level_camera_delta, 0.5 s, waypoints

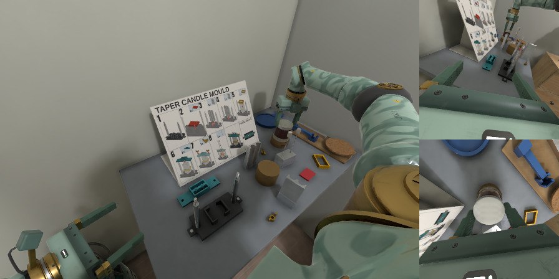R 333 419 607, 1 100 0, 100 -1 -2, 64. L -204 404 175, 60 22 77, 79 -2 -62, 110. Base. Head -39 40. Camera 535, 0 65 76, 100 0 0

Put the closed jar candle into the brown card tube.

R500521499500500500490 L500500500 B500500500
